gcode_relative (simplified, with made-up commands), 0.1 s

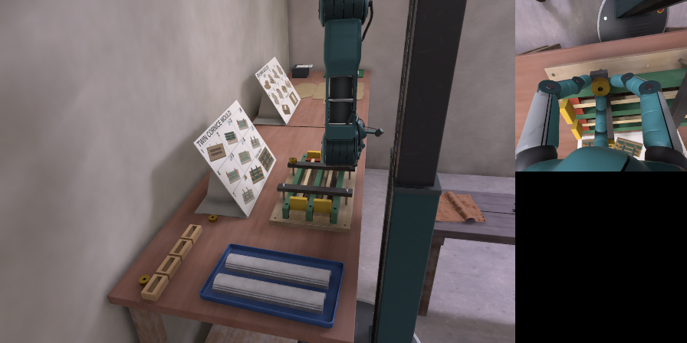R 56 -248 91, 0 1 -100, 61 79 0, 34, tips 0 -26 152, 23 13 152, -21 12 152. Base. Camera 10 947 701, 28 -84 -47, -96 -27 -8

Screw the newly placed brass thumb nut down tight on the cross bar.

G91 G1 X0.2 Y-0.8 Z0.1 A0.0 B0.1 C3.1 S37.4
